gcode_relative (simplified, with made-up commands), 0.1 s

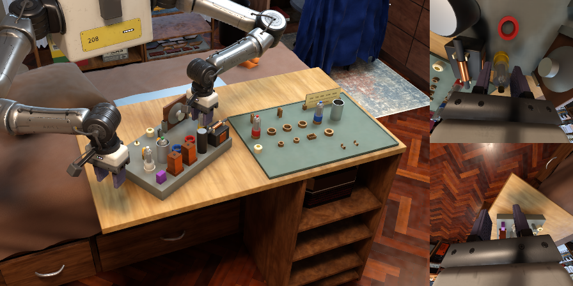R 579 -236 979, 0 0 -100, -87 -49 0, 42. L 371 169 888, 0 0 -100, -95 -30 0, 38. Base. Camera 1488 -525 1829, -65 43 -62, 55 84 1

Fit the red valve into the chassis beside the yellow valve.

T2 G91 G1 X0.0 Y-0.1 Z12.0
